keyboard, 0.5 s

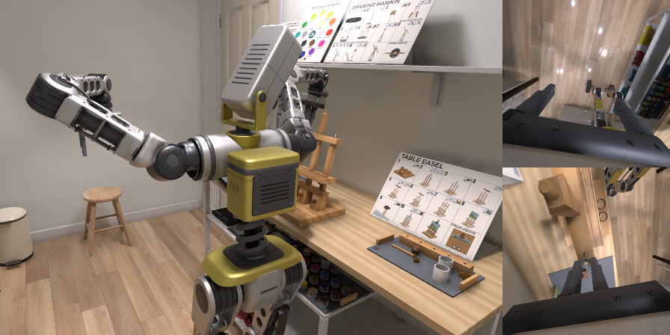R 259 247 1520, -18 98 -12, -83 -21 -52, 18. L -468 283 1083, 0 100 0, 84 0 54, 110. Base. Camera 612, 1 29 96, 100 -3 0

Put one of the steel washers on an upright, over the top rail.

R> d4 f3 s7 x18
